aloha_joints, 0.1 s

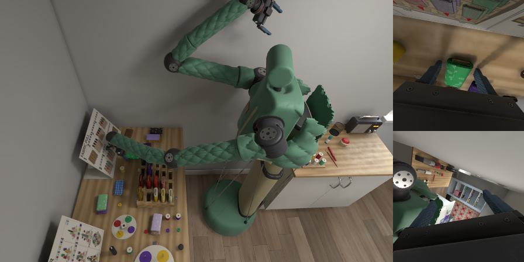R joints 95 -5 3 133 11 75 54, 113 -292 965, -82 -22 -52, -30 -60 74, 110. L joints 58 1 -61 33 61 -95 31, 910 16 19, -38 -3 -93, 7 -100 0, 76. Torso joints 902. Base. Camera 485 950 1462, -3 -65 -76, -99 -7 10
[1.012, 0.021, -1.062, 0.570, 1.071, -1.662, 0.542, 0.69, 1.651, -0.080, 0.045, 2.318, 0.184, 1.307, 0.935, 1.00, 0.902, 0.000, 0.000, 0.000]

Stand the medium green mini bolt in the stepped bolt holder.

[1.014, 0.018, -1.062, 0.562, 1.071, -1.661, 0.538, 0.33, 1.651, -0.080, 0.045, 2.318, 0.184, 1.307, 0.935, 1.00, 0.902, 0.000, 0.000, 0.000]
